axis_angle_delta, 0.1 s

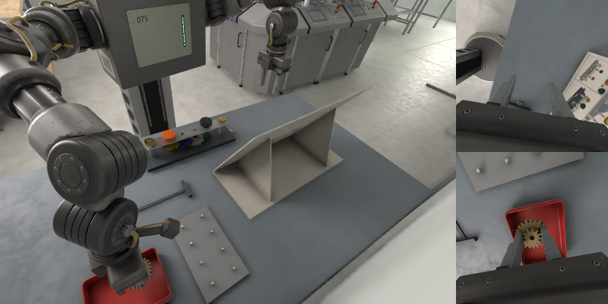R 653 -397 913, 0 0 -100, 98 -18 0, 33. L 411 253 993, 0 0 -100, 100 0 0, 56. Base. Camera 858 -377 1401, -50 50 -71, 66 75 6

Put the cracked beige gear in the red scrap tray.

right position: 0.0 0.0 -2.9; rotation: 0.30 -0.84 0.46 0.1; gripper: 2.2
left position: 0.1 0.0 0.0
